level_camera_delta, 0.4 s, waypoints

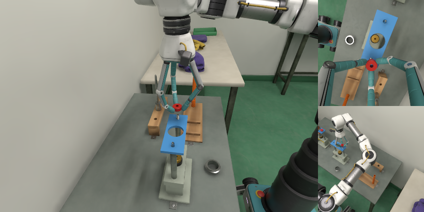R 33 283 399, 0 100 0, -92 0 39, 22, tips 0 -17 199, 17 9 199, -14 9 199. Base. Camera 560, -4 57 82, 100 7 0

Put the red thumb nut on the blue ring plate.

R501506500500499499485t500510498i485493495m513491495 B500501500
